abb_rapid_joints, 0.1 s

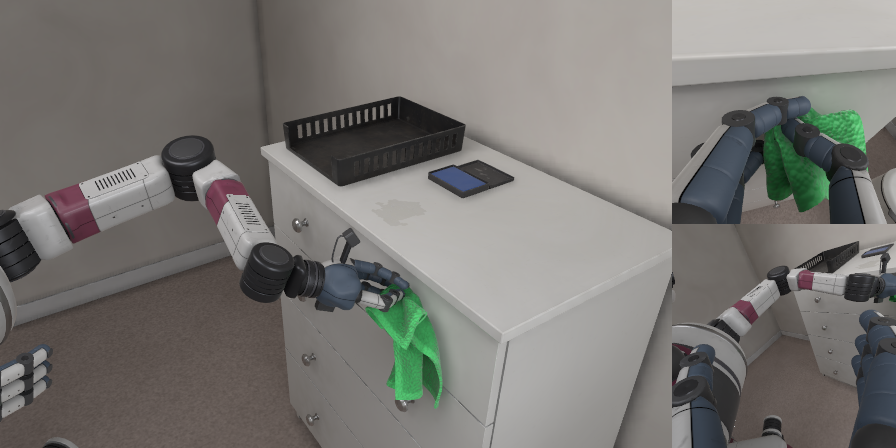R joints 169 74 70 141 4 -25 34, 454 -54 309, 0 100 -7, 96 -1 -27, 126, tips 0 -75 145, 23 74 147, 0 74 147, -23 74 147. L joints 142 52 70 104 27 77 7, 844 381 120, 80 46 -38, 50 -86 1, 7, tips 0 6 143, 23 12 140, 0 -18 146, -23 -5 147. Torso joints 15. Camera 945 -408 726, -21 83 -51, 97 24 -2
T_ROB_R: MoveAbsJ [169.4,73.9,69.6,141.3,4.4,-25.5,34.1], vmax, fine, tool0;
T_ROB_R: g_MoveTo 126.1;
T_ROB_R: Set_thumb [0.0,-75.3,145.1];
T_ROB_R: Set_index [23.0,73.6,146.7];
T_ROB_R: Set_middle [0.0,73.6,146.7];
T_ROB_R: Set_ring [-23.0,73.6,146.7];
T_ROB_L: MoveAbsJ [141.7,51.7,69.5,103.9,27.1,76.7,7.0], vmax, fine, tool0;
T_ROB_L: g_MoveTo 6.9;
T_ROB_L: Set_thumb [0.0,6.2,142.7];
T_ROB_L: Set_index [23.0,12.3,140.0];
T_ROB_L: Set_middle [0.0,-18.4,145.5];
T_ROB_L: Set_ring [-23.0,-4.6,146.6];
Set_torso [14.9];

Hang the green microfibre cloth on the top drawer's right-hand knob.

T_ROB_L: MoveAbsJ [141.5,56.2,68.3,106.9,26.5,72.5,5.2], vmax, fine, tool0;
T_ROB_L: g_MoveTo 0.0;
T_ROB_L: Set_thumb [0.0,-12.3,131.6];
T_ROB_L: Set_index [23.0,12.6,139.8];
T_ROB_L: Set_middle [0.0,-7.8,142.6];
T_ROB_L: Set_ring [-23.0,8.4,140.3];
